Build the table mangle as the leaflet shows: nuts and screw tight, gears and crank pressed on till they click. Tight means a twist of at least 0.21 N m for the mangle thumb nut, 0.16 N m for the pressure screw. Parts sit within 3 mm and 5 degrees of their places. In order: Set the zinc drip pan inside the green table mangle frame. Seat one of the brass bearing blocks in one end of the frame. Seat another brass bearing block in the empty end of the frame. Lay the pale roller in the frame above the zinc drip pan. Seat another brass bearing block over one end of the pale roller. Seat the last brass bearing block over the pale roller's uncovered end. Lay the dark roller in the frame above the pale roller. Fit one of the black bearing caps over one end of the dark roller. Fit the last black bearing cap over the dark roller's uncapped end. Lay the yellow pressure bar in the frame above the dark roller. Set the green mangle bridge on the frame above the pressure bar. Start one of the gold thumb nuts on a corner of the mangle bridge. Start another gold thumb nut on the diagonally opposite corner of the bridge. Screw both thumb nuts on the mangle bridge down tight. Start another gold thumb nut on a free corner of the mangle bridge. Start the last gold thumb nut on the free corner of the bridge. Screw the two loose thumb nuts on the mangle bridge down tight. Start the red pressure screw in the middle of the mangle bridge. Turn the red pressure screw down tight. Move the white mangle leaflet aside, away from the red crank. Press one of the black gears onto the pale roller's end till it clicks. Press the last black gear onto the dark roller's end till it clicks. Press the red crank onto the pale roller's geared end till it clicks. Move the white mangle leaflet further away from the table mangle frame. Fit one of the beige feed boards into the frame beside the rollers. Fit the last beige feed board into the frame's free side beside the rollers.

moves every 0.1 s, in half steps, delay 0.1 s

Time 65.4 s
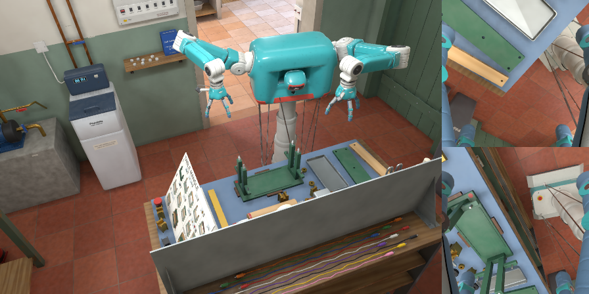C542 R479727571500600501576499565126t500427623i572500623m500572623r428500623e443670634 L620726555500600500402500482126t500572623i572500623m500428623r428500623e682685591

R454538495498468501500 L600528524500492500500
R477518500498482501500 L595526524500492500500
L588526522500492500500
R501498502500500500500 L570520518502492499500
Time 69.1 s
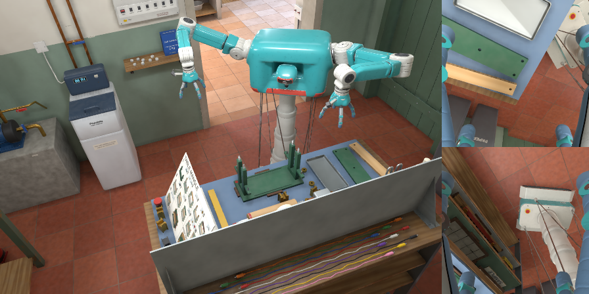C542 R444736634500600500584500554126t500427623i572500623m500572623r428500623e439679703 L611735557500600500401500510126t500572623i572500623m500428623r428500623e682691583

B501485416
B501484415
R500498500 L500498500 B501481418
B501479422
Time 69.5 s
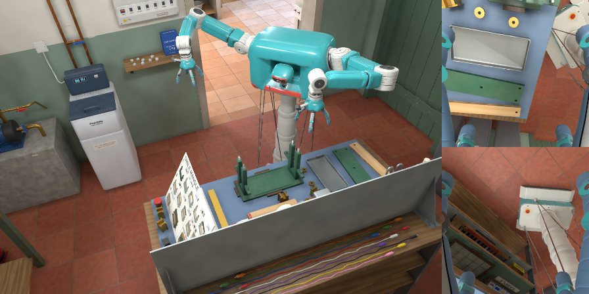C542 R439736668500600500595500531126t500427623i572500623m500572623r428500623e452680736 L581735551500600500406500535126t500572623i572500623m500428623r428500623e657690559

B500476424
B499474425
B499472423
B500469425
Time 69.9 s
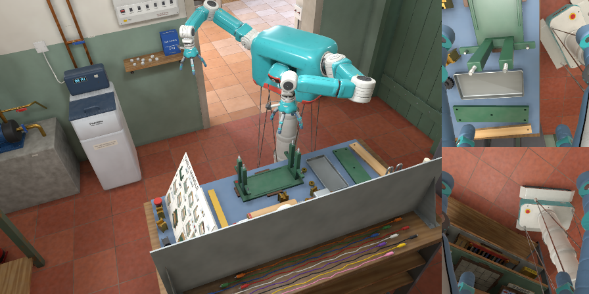C542 R442736701500600500600500507126t500427623i572500623m500572623r428500623e471680763 L552735553500600500418500557126t500572623i572500623m500428623r428500623e628690542

B499467433
B499465441
B498463443
B498461446
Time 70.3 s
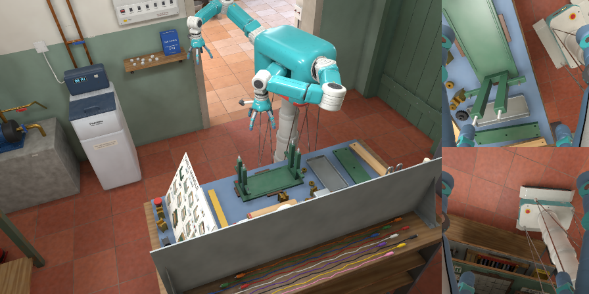C542 R452735729500600500599500484126t500427623i572500623m500572623r428500623e494680783 L525735560500600500433500574126t500572623i572500623m500428623r428500623e596690532

B497459456
R498498501 B497457459
B497456463
R500498500 B496454471
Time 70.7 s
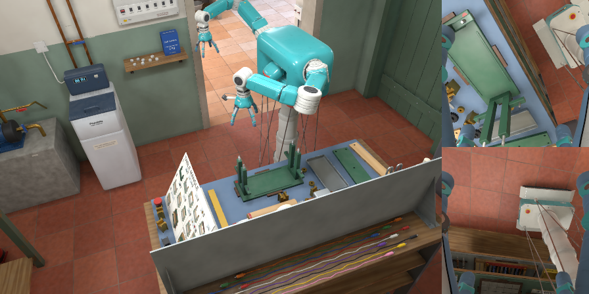C542 R462735747500600500595500469126t500427623i572500623m500572623r428500623e514680794 L507735568500600500445500584126t500572623i572500623m500428623r428500623e572690530

L500498500 B496453482
B495452480
B496452483
B496451487
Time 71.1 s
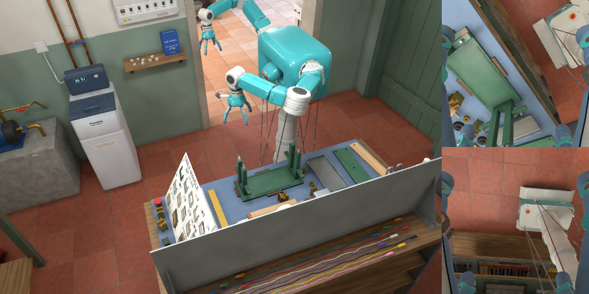C542 R465736752500600500593500464126t500427623i572500623m500572623r428500623e522679797 L502736571500600500449500586126t500572623i572500623m500428623r428500623e561690530

R500498500 B499450492
L502498499 B507450495
B519450508
B530451521
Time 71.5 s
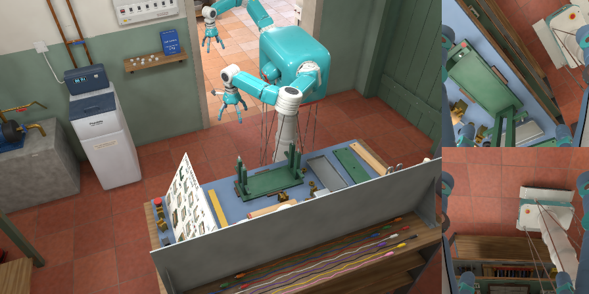C542 R469735758500600500591500459126t500427623i572500623m500572623r428500623e528679800 L495735575499600500455500589126t500572623i572500623m500428623r428500623e552690530

R489500493 L492502494 B539452522
B547453522
L502498499 B554454522
B560455523
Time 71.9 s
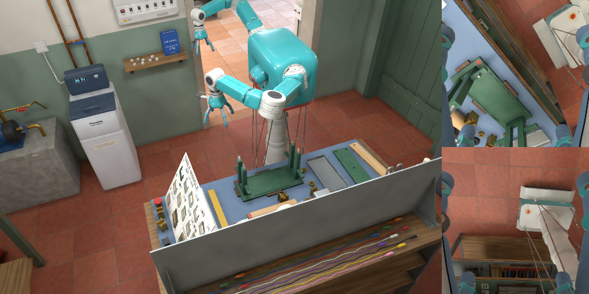C542 R450735753500600500591500459126t500427623i572500623m500572623r428500623e513678795 L477735570500600500455500589126t500572623i572500623m500428623r428500623e536690526

B566456523
B569457523
B570458524
B570460524
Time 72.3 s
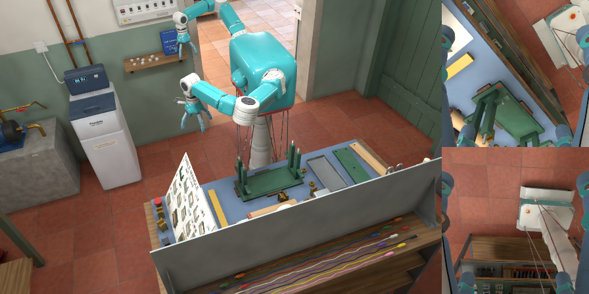C542 R423736745500600500591500459126t500427623i572500623m500572623r428500623e487678788 L450736562500600500455500589126t500572623i572500623m500428623r428500623e510690519

B568461524
B564462524
B559463524
B552464525
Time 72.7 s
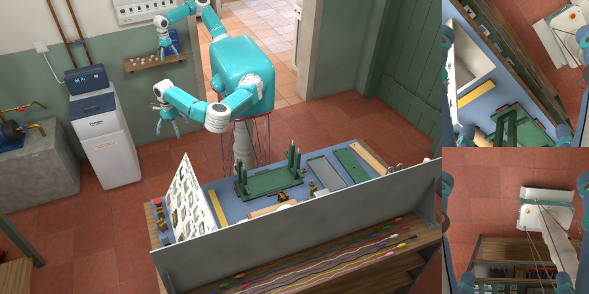C542 R396736738501600500591500459126t500427623i572500623m500572623r428500623e459678780 L423736555500600500455500589126t500572623i572500623m500428623r428500623e483691511

B544464525
B536465525
B526465525
B515465525
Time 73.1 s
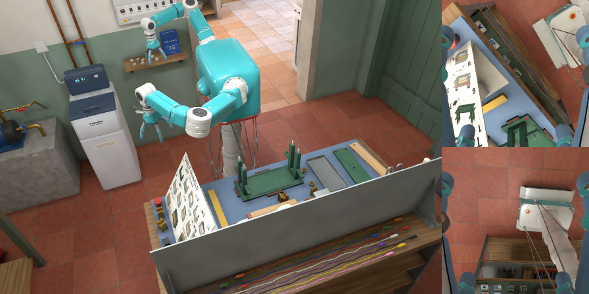C542 R379736733501600500591500459126t500427623i572500623m500572623r428500623e441678775 L406736550500600500455500589126t500572623i572500623m500428623r428500623e465691506

B507465526
L509494501 B502465529
B500467525
B499468518
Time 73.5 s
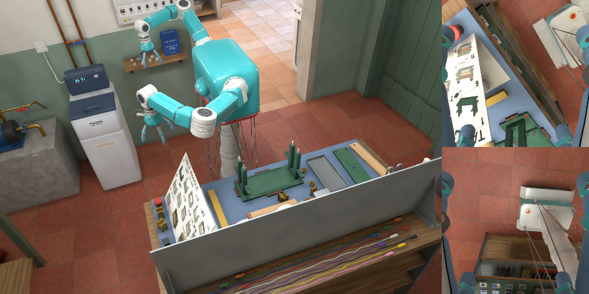C542 R372735726500600500594500465126t500427623i572500623m500572623r428500623e430678772 L411735545500600500449500586126t500572623i572500623m500428623r428500623e469690504

B499469525
B499469534
R504496499 B499471540
B498472549
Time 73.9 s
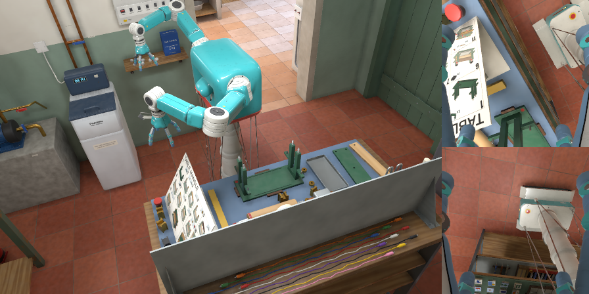C542 R366736717500600500596500473126t500427623i572500623m500572623r428500623e420678768 L420735540500600500442500581126t500572623i572500623m500428623r428500623e480690504

B497473559
R499498498 L502498499 B497474563
L504498499 B496477563
B496479570
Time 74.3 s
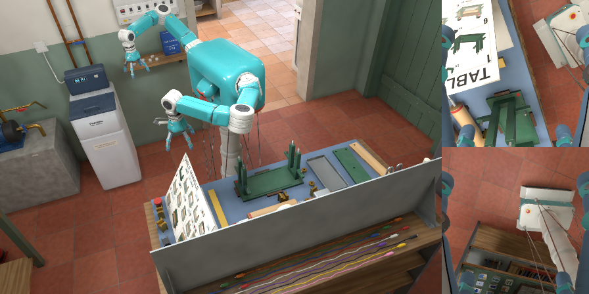C542 R355735696500600500600500490126t500427623i572500623m500572623r428500623e400678756 L439735532500600500428500570126t500572623i572500623m500428623r428500623e504690507

B496480576
R501498497 B495482579
B494485582
B494488580
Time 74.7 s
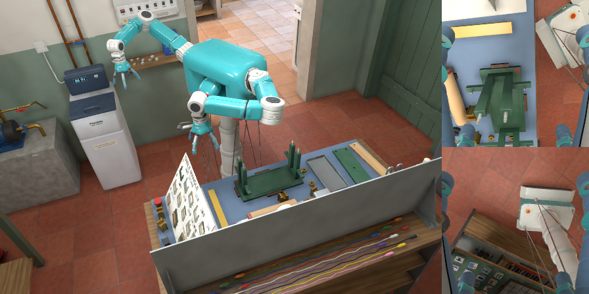C542 R347736665500600500599500514126t500427623i572500623m500572623r428500623e378677736 L467736526500600500414500551126t500572623i572500623m500428623r428500623e535691516

B495491577
B496493579
B497495581
L502498499 B497497582
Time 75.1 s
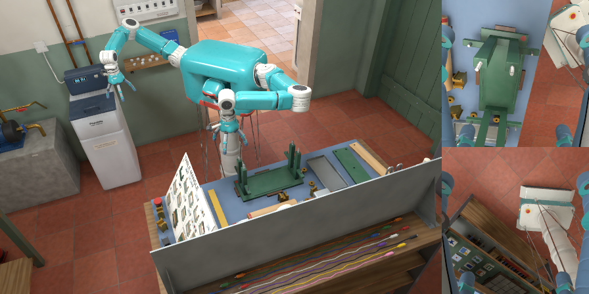C542 R346736635500600500593500536126t500427623i572500623m500572623r428500623e360677710 L495736527500600499405500530126t500572623i572500623m500428623r428500623e563691533

B497499578
B498502572
B500505567
B500506564
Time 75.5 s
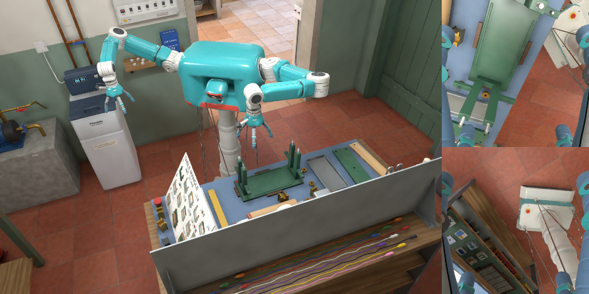C542 R351736607500600500583500556126t500427623i572500623m500572623r428500623e348677682 L521735533500600499400500508126t500572623i572500623m500428623r428500623e587690555

B500508560
B500509553
B500511544
R500498500 L499498498 B500512536
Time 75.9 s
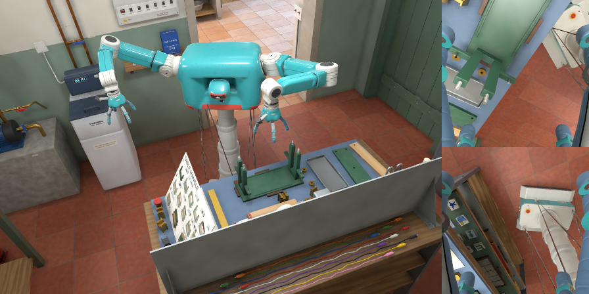C542 R359736585500600500573500569126t500427623i572500623m500572623r428500623e344677658 L539735541500600499400500492126t500572623i572500623m500428623r428500623e601690574

L499498498 B500513528
B499514517
R497498503 L496498499 B498515508
hold
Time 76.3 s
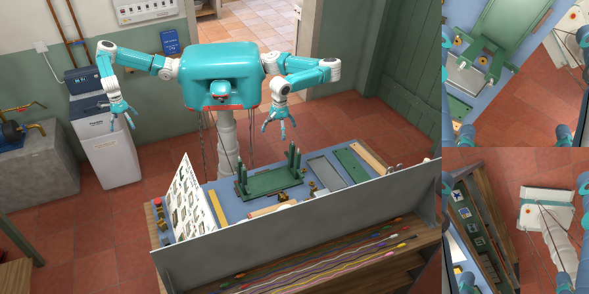C542 R364736574500600501567500574126t500427623i572500623m500572623r428500623e343677644 L546736543500600500401500484126t500572623i572500623m500428623r428500623e606690584

hold
R501496504 L501496504
hold
hold
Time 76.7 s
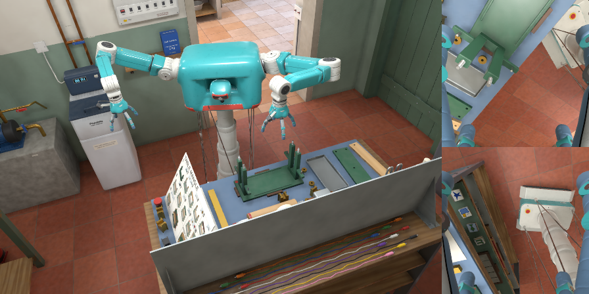C542 R364736574500600500567500574126t500427623i572500623m500572623r428500623e342678644 L546736544500600500401500484126t500572623i572500623m500428623r428500623e606691584

hold
hold
L527504499500498500500 B500500500
L557512495500496500500
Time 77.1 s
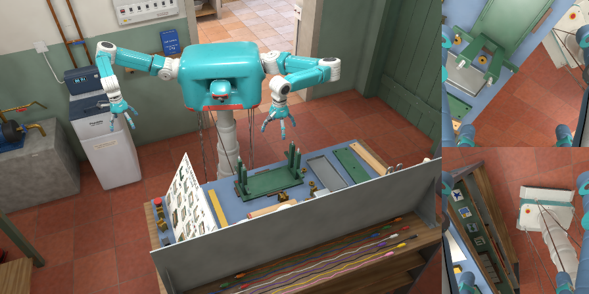C542 R364736574500600500567500574126t500427623i572500623m500572623r428500623e342678644 L546736544500600500401500484126t500572623i572500623m500428623r428500623e606691584

L590520490500494500500
L610522493500492500500
L619524494500490500500
L618530491500492500500
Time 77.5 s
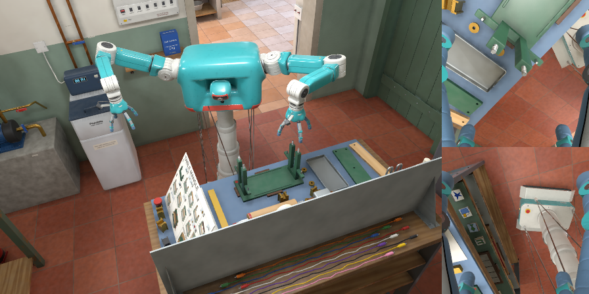C542 R364735574500600500567500574126t500427623i572500623m500572623r428500623e342678643 L567740541500600500402500479126t500572623i572500623m500428623r428500623e615692593

L612546488500492500500
L605562491500492500500
L592578496500492500500
L576592499499494498500
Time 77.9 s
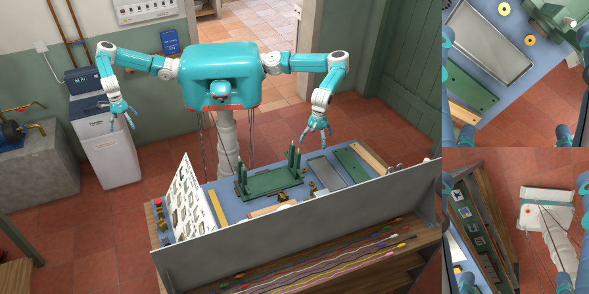C542 R364736574500600500567500574126t500427623i572500623m500572623r428500623e342678644 L590752539499600500404500473126t500572623i572500623m500428623r428500623e622695604

L559604500499494498500e506524506
L549610500
L541610503500496500500
L537606504500496500500
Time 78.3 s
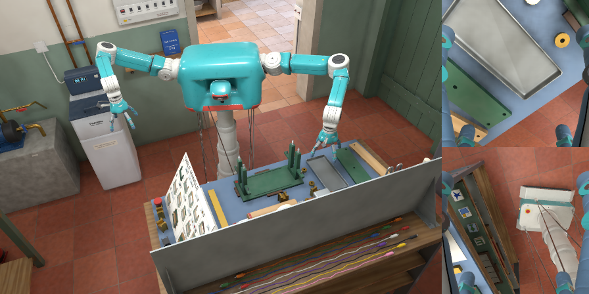C542 R364736574500600500567500574126t500427623i572500623m500572623r428500623e342679644 L603775539500600500405500469126t500572623i572500623m500428623r428500623e624701606

L529586505
L520560504497498499500
L510530503
hold
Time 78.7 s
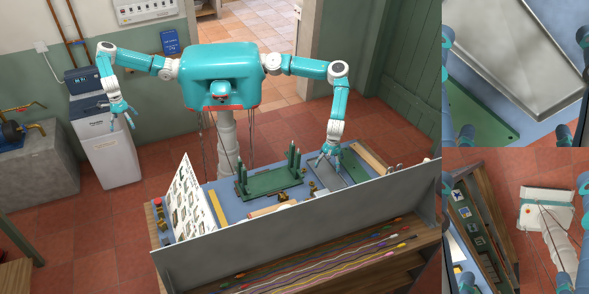C542 R364736574500600500567500574126t500427623i572500623m500572623r428500623e342679644 L609793540500600500406500467126t500572623i572500623m500428623r428500623e624709605

L500496500500500500500
L500496500
hold
L499502503
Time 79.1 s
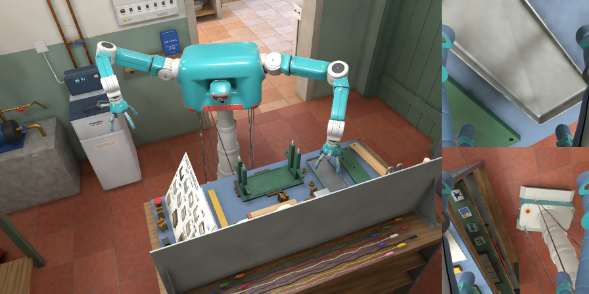C542 R364736574500600500567500574126t500427623i572500623m500572623r428500623e342679644 L609793540500600500406500467126t500572623i572500623m500428623r428500623e624709605

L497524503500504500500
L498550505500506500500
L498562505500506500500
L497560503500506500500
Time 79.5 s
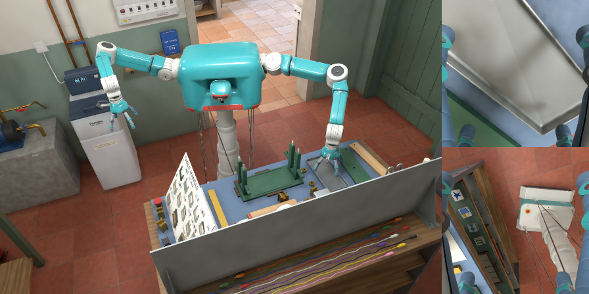C542 R364736574500600500567500574126t500427623i572500623m500572623r428500623e342679644 L608800541500600500405500469126t500572623i572500623m500428623r428500623e623712604

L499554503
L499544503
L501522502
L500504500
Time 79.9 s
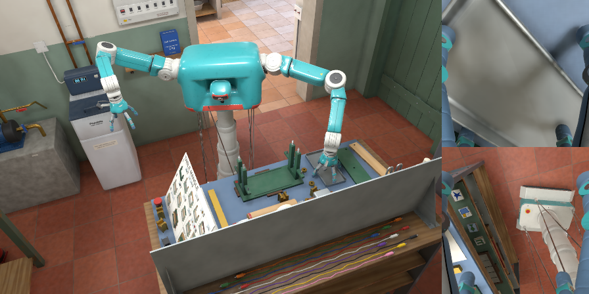C542 R364736574500600500567500574126t500427623i572500623m500572623r428500623e342679644 L608811541500600500404500472126t500572623i571500623m500427623r428500623e621719602

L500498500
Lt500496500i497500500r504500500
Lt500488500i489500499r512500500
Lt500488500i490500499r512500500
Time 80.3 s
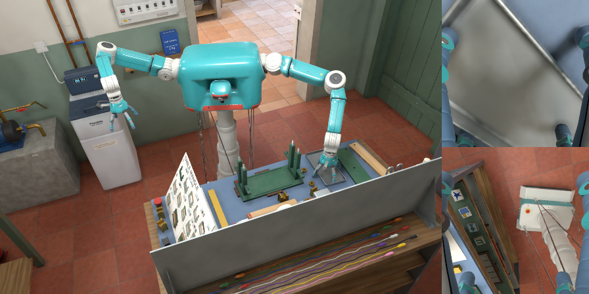C542 R364736574500600500567500574126t500427623i572500623m500572623r428500623e342679644 L608812541500600500404500472126t500569623i568500624m500427623r431500623e621719602

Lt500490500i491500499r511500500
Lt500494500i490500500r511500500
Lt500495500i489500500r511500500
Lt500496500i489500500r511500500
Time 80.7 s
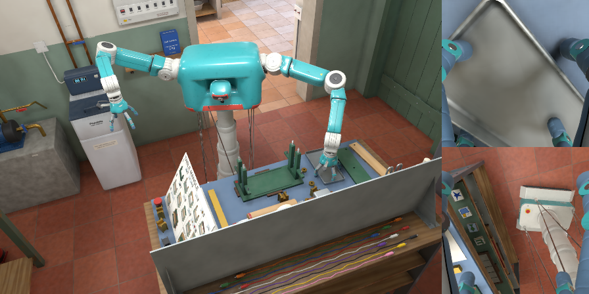C542 R364736574500600500567500574126t500427623i572500623m500572623r428500623e342679644 L608811541500600500404500472117t500557623i554500623m500427623r444500623e621719602

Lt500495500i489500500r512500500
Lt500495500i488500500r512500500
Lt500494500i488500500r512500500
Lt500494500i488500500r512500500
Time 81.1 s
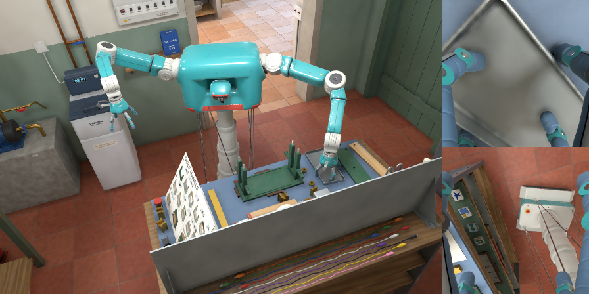C542 R364736574500600500567500574126t500427623i572500623m500572623r428500623e342679644 L608811541500600500404500472111t500551623i541500623m500427623r457500623e621719601

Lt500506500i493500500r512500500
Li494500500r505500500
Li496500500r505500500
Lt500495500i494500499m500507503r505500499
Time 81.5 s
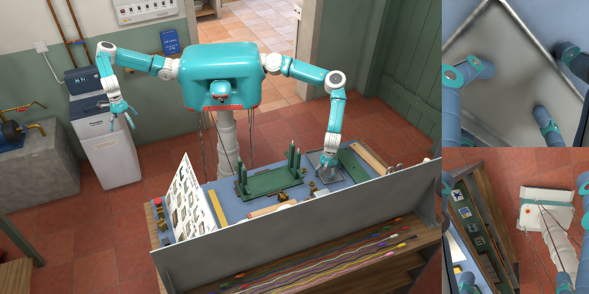C542 R364736574500600500567500574126t500427623i572500623m500572623r428500623e342679644 L608811541500600500404500472114t500554624i533500623m500427623r467500623e621719601

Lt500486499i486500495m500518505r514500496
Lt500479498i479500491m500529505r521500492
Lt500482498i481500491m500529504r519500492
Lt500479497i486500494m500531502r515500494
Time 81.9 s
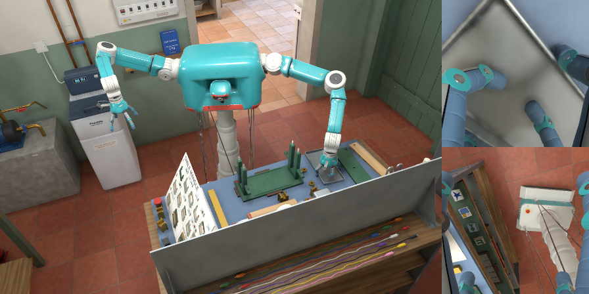C542 R364736574500600500567500574126t500427623i572500623m500572623r428500623e342679644 L608812541500600500404500472105t500551623i516500618m500432624r482500619e621719601

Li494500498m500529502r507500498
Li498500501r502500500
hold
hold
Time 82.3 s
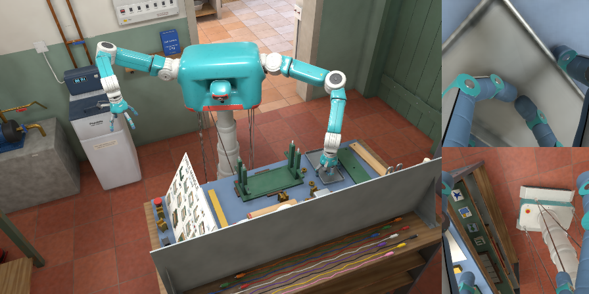C542 R364736574500600500567500574126t500427623i572500623m500572623r428500623e342679644 L608812541500600500404500472105t500550623i508500615m500432623r491500615e621720602

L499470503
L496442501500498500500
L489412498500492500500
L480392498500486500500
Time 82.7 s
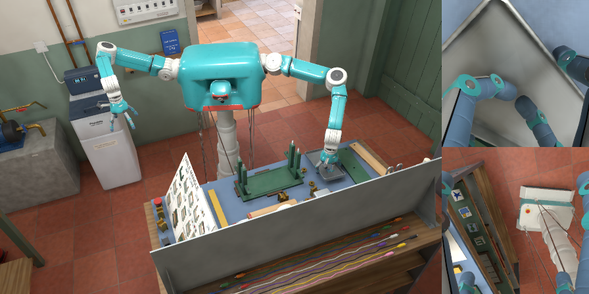C542 R364736574500600500567500574126t500427623i572500623m500572623r428500623e342679644 L607804541500600500404500470105t500550623i508500616m500432623r491500615e622716603

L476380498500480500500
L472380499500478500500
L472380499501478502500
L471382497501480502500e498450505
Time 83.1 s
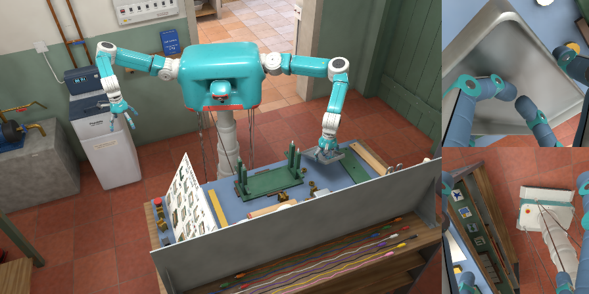C542 R364736574500600500567500574126t500427623i572500623m500572623r428500623e342679644 L602779540500600499410500457105t500550623i508500616m500432623r491500615e624705606

L467384497500478500500
L463386496502474499500
L447396495503464501500
L428408493501454502500
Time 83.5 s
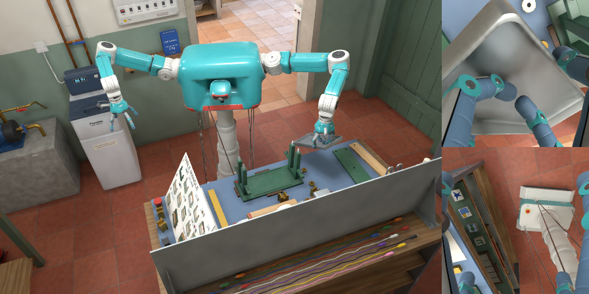C542 R364736574500600500567500574126t500427623i572500623m500572623r428500623e342678644 L595755539500600500420500441105t500550623i508500616m500432623r491500615e623696607

L408432490500444500500
L391454485500434500500
L374478480497430503500t500488498m500539506
L376500484499428503500t500488497m500529497r501500500
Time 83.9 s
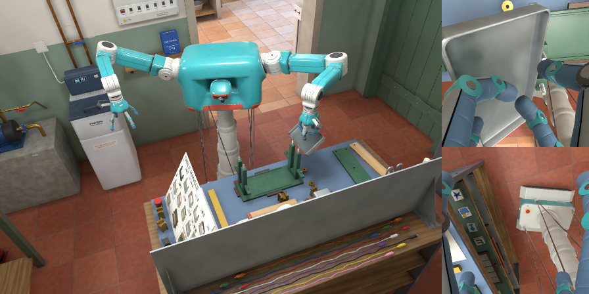C542 R364735574500600500567500574126t500427623i572500623m500572623r428500623e342678644 L574742537501600500451501413069t500532621i507500615m500450626r491500615e617693597

L383512488499428503500t500489498m500518495e445502434
L410514491499442503500t500501503i522500508m500509498r480500508
L454508497498470501500m500503500
L489502500500490500500t500505503i519500506
